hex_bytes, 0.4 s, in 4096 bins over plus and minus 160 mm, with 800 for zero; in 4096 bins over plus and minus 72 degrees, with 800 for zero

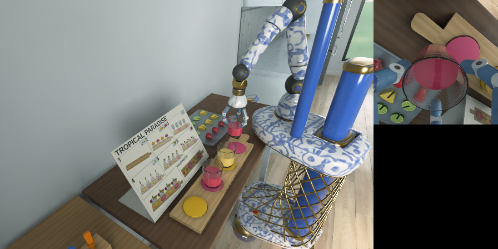R 227 549 923, -1 100 1, -46 1 -89, 75, tips 0 -46 147, 40 23 147, -38 22 147. Base. Camera 691, -2 52 85, 100 4 0

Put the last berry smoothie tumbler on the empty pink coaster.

88C8E784E7F98007E0937800800800800800800800800800800800800
